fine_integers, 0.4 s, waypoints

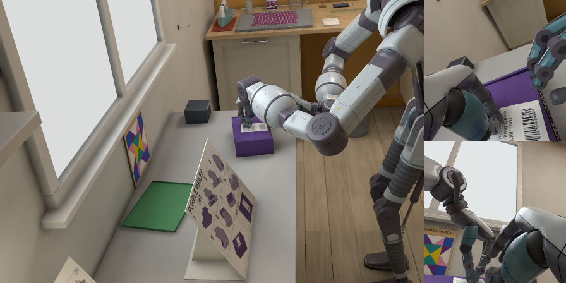R 538 -21 944, 89 27 -36, 44 -28 85, 18, tips 22 39 153, 30 77 154, 6 78 154. L 646 11 914, 1 -1 -100, -44 90 -1, 0, tips 19 -52 152, 29 -62 154, 6 -62 154. Base. Camera 397 1989 1941, 18 -86 -48, -98 -15 -11
53818,-2125,94419,16870,15117,14037,1781,2154,3916,15308,2963,7717,15416,569,7757,15397,64648,1149,91364,-7103,30563,-96,0,1879,-5195,15183,2911,-6218,15361,589,-6242,15365,0,0,0

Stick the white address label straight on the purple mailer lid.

54327,-10032,96642,14309,19372,12780,1812,2143,3885,15314,2966,7796,15417,571,7807,15397,65169,1446,89866,-7699,30487,-33,0,2240,-6528,14741,2871,-5377,15024,618,-5929,15213,-3,-14,1
